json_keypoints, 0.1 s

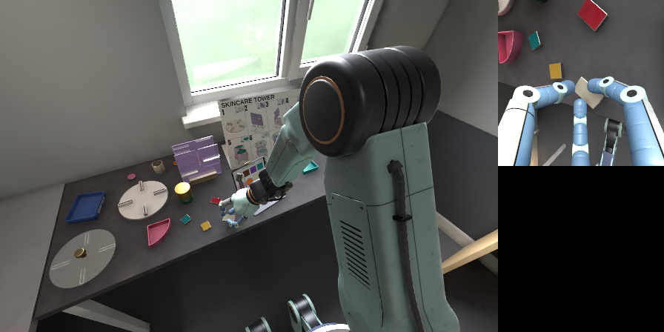R 422 88 50, 29 50 -82, -42 -70 -58, 20, tips 0 -17 145, 17 8 146, -17 8 146. Base. Camera 54 176 669, 64 -29 -71, -41 -91 0
{"arm": {"points": [387.1, 28.5, 147.8, 430.7, 102.4, 61.5, 413.8, 74.1, 38.2], "thumb": [0.0, -17.1, 145.3], "index": [16.6, 8.2, 146.0], "middle": [-16.9, 8.3, 146.1]}, "base": [0.0, 0.0, 0.000]}

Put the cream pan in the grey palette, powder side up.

{"arm": {"points": [387.9, 18.8, 151.8, 431.9, 85.1, 61.1, 420.4, 67.9, 46.5], "thumb": [0.0, -16.9, 145.2], "index": [13.3, 8.2, 144.9], "middle": [-13.6, 8.2, 145.1]}}
